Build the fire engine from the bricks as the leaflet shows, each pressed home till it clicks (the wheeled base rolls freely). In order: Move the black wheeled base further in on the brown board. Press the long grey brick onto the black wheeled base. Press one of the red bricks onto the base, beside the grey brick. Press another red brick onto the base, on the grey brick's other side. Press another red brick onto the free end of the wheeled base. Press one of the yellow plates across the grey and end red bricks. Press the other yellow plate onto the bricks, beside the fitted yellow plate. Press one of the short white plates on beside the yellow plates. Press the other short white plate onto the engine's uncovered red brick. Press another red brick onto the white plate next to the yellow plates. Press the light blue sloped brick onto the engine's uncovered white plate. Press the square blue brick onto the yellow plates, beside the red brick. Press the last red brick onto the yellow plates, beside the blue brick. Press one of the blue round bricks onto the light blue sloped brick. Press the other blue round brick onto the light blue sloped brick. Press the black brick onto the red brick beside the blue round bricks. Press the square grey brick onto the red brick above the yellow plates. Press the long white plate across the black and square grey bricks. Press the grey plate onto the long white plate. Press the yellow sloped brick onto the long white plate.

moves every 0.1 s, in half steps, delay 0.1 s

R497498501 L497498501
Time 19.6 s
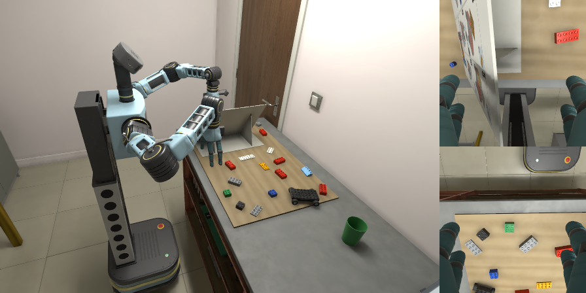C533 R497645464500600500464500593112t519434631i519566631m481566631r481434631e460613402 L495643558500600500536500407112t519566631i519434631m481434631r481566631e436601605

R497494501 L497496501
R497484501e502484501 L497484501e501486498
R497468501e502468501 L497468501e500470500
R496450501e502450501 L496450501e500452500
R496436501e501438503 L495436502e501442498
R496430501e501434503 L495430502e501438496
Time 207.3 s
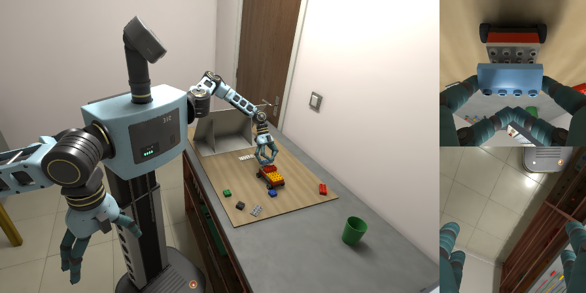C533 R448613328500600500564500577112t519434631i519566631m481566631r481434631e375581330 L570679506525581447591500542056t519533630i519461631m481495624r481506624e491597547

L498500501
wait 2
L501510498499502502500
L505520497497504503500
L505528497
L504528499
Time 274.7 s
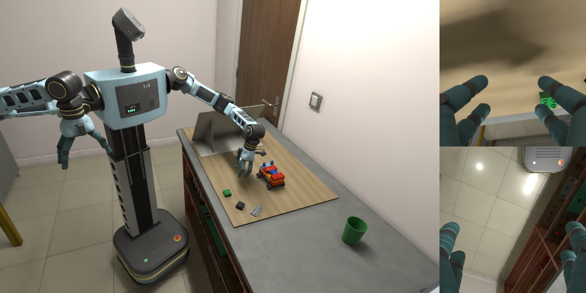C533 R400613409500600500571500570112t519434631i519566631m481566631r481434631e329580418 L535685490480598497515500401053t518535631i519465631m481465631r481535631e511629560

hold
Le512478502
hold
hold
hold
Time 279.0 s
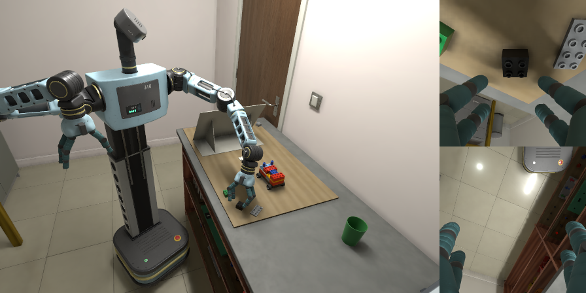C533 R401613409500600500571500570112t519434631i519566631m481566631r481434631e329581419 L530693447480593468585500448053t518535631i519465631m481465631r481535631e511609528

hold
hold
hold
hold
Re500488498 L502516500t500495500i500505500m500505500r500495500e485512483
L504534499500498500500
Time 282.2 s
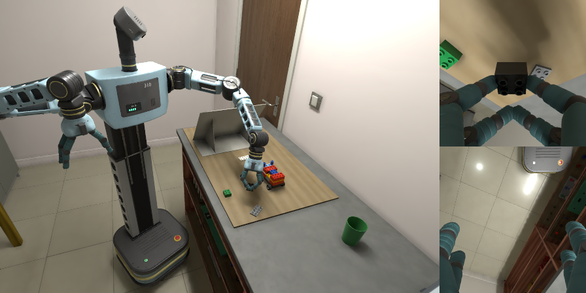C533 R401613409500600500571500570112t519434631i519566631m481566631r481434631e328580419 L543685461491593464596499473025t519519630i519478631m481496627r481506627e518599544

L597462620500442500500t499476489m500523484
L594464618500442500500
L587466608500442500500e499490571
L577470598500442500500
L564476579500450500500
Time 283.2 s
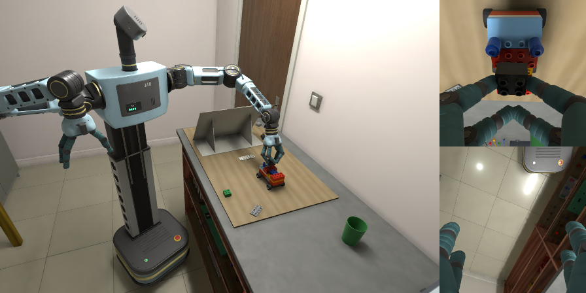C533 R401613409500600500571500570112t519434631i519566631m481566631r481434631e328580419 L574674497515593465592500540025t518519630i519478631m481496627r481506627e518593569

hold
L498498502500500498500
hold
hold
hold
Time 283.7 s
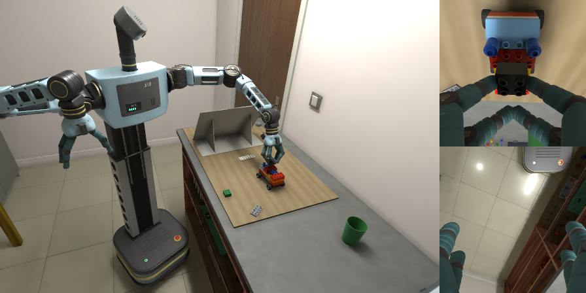C533 R401613409500600500571500570112t519434631i519566631m481566631r481434631e328580419 L574674497516593466591500541025t518519630i519478631m481496627r481506627e518593569

L500510500499500504500
L500522500499500506500
L500530500499500506500
L500530502
L500522502
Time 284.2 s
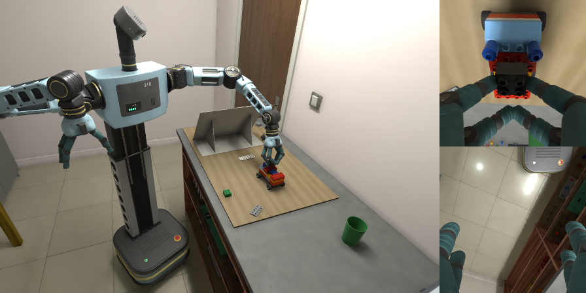C533 R401613409500600500571500570112t519434631i519566631m481566631r481434631e328580419 L575677497514593466591502541025t518519630i519478631m481496627r481506627e519594567

L500514502
L498510502
L498506502
L498510502
L500512500
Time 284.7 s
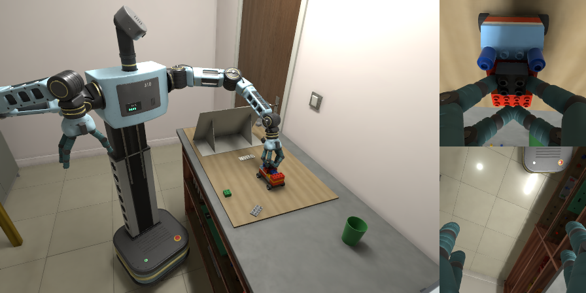C533 R401613409500600500571500570112t519434631i519566631m481566631r481434631e328580419 L575680497513593466591503541025t518519630i519478631m481496627r481506627e519596566

L500518500
L500520500
L500520500
hold
L500510502
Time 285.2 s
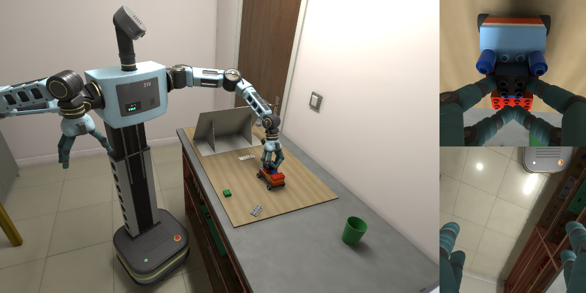C533 R401613409500600500571500570112t519434631i519566631m481566631r481434631e329580419 L575681497513593466591503542024t518519630i519478631m481496627r481506627e519597564

L499506504
L497502504i500539478
L497500504
hold
hold
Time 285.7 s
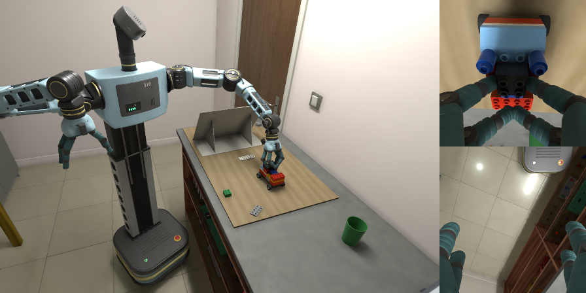C533 R401613409500600500571500570112t519434631i519566631m481566631r481434631e329580419 L575681497513593466591503541025t518519630i519478631m481496627r481506627e519597565

hold
hold
hold
hold
L498500502t500487496i500522492m500513493r500487493
L498498502t500501500i500501500m500501500r500501500
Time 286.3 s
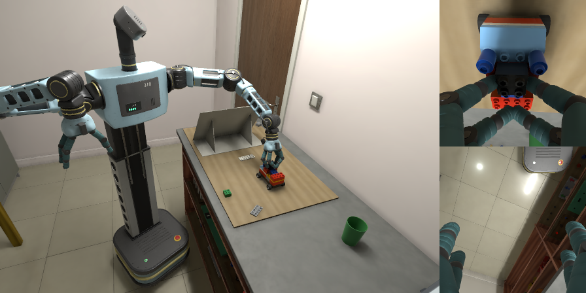C533 R401613409500600500571500570112t519434631i519566631m481566631r481434631e329580419 L575681497513593466591503541025t518519630i519478631m481496627r481506627e519597565

L498496502t500502500i500498500m500498500r500502500
L498492502t500504500i500496500m500496500r500504500
L500480502t500510500i500490500m500482502r500515502
L498464502t501517500i500483499m500475503r500522503
L498438502501494496500t501511501i500489500m500477503r500522503
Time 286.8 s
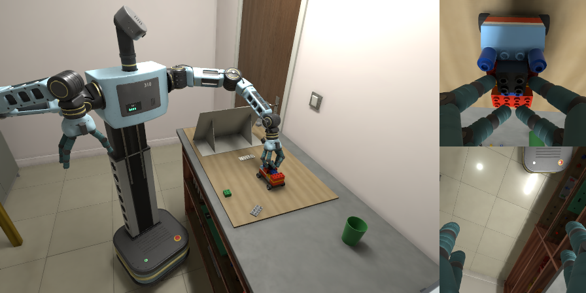C533 R401613409500600500571500570112t519434631i519566631m481566631r481434631e328580419 L575680497513593466591503542039t518527630i519472631m481487628r481514628e519596566

L496414501501488494500i500496500m500484502r500516502
L496384501499478494500m500491501
L496360501497472495500t500499500
L498342510496468497500
L500340522496466497500e483468548
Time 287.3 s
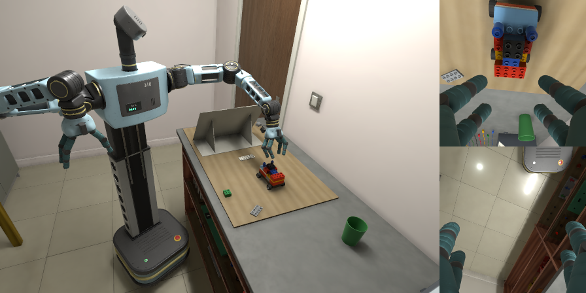C533 R401613409500600500571500570112t519434631i519566631m481566631r481434631e328580419 L575660497520592467586500552054t519535631i519465631m481467631r481534631e518589572

L506356556496464497500m500499500r500501500
L509380593496464497500
L514420629494464497500
L518454654496464497500
L520482665497464495500
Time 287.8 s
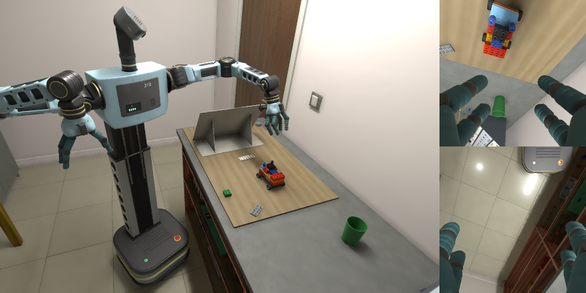C533 R401613409500600500571500570112t519434631i519566631m481566631r481434631e329580419 L576637509528591470573500569054t519535631i519465631m481466631r481534631e513586586

L521494669497464495500
L521500669497464495500
L521500671499464496500
L520500673499464496500e442552558
L520500673499464496500e444554548
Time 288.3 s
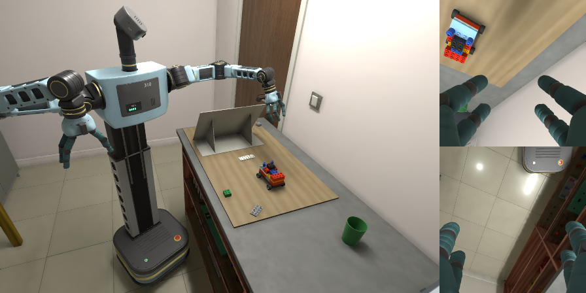C533 R401613409500600500571500570112t519434631i519566631m481566631r481434631e329580419 L581635544539589476553500585054t519535631i519465631m481466631r481534631e502596603

L520502673499464496500
L521502671499464496500
L521502671499464496500
L519502670501464496500
L518500672501462494500e473522515
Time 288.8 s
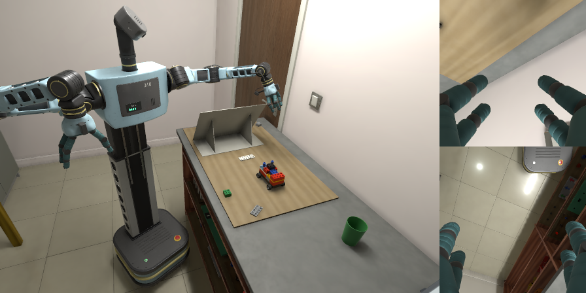C533 R401613409500600500571500570112t519434631i519566631m481566631r481434631e329580419 L586635573545588483534501594054t519535631i519465631m481466631r481534631e492605611

L518500672501462494500e480516510
L518500672501462494500e487512506
L514502672501464494500e491504504
L508502673501464494500e496504501
L496500672501464494500
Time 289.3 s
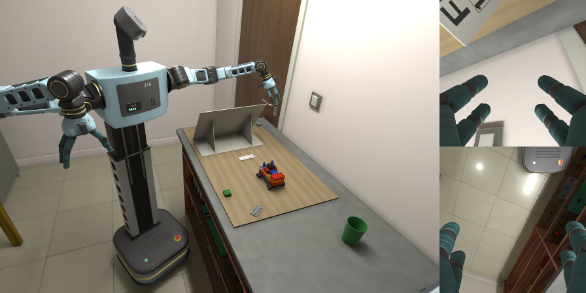C533 R401613409500600500571500570112t519434631i519566631m481566631r481434631e329580419 L590635610551586495508501600054t519535631i519465631m481466631r481534631e488608613

L480500671501462494500
L466502669503462494500
L455516662503462494500
L451538653503464493500e477516512
L456576624503464493500e476530510
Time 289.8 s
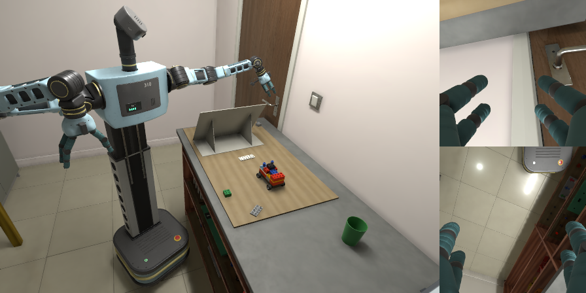C533 R401613409500600500571500570112t519434631i519566631m481566631r481434631e329580419 L586636642554584508484501599054t519535631i519465631m481466631r481534631e486607614

L466614591503464494500e473540503
L480644553505462495500e478546498
L487660526505462495500e485550493
L495666507503464494500e497550483
L496666499503466494500e510554471
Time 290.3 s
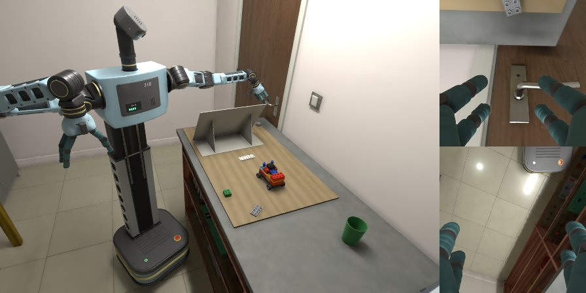C533 R401613410500600500571500570112t519434631i519566631m481566631r481434631e329580419 L582660657553582523460500592054t519535631i519465631m481466631r481534631e482614615

L496654497503466494500e523550464
L496636497503466494500e533544457
L496608497503470496500e534534458
L496582497503476496500
L496550497500484498500
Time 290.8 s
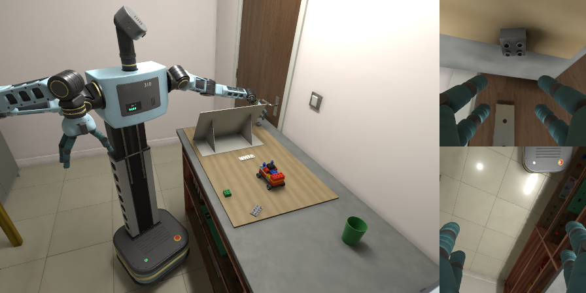C533 R401613410500600500571500570112t519434631i519566631m481566631r481434631e329580419 L581688657549579536440500580054t519535631i519465631m481466631r481534631e486624608

L498524500
hold
hold
hold
hold
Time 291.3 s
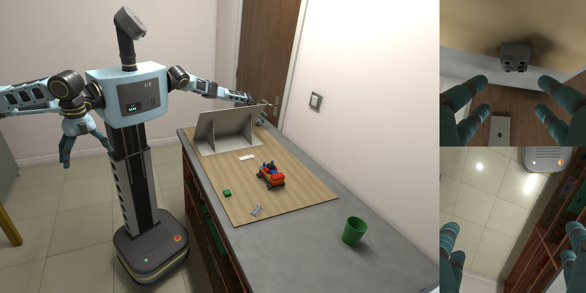C533 R401613410500600500571500570112t519434631i519566631m481566631r481434631e329580419 L581693657547579539436500577054t519535631i519465631m481466631r481534631e489626605

hold
hold
L496498499
L494496497
hold
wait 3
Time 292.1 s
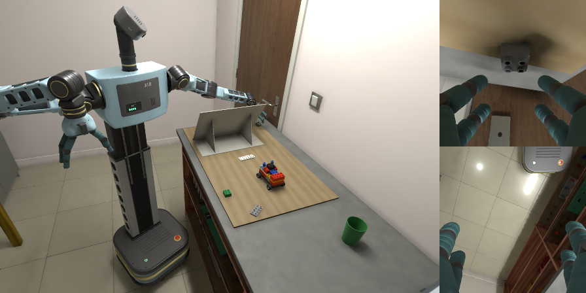C533 R401613409500600500571500570112t519434631i519566631m481566631r481434631e329580419 L581692657547579539436500577054t519535631i519465631m481466631r481534631e488626605

L496518501t500495500i500505500m500505500r500495500
L494536501502502500500
L494542501t500495500i500505500
L494534499t500499500i500502500m500502500r500498500
L496520499t500493498i500510498m500510498r500490498
